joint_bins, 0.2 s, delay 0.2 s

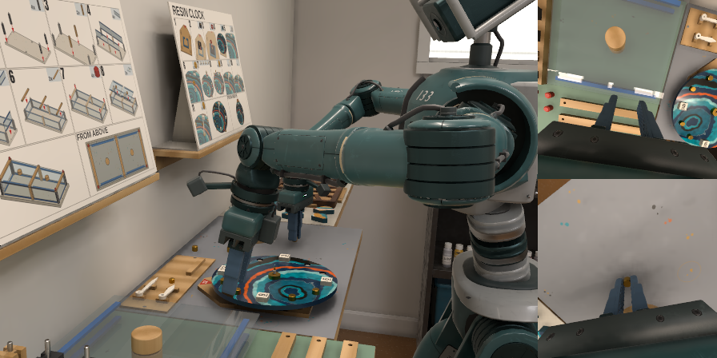R joints 92 52 -116 112 -99 67 -104, 404 -231 25, 0 -1 -100, 25 97 -1, 12. L joints 120 82 -124 125 -98 75 43, 384 347 141, 20 -1 -98, -1 -100 0, 35. Torso joints 443. Base. Camera 149 1116 482, 23 -95 -22, -97 -24 2

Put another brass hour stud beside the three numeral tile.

130 104 135 122 136 133 145 0 127 128 128 128 127 127 128 82 129 128 128 128
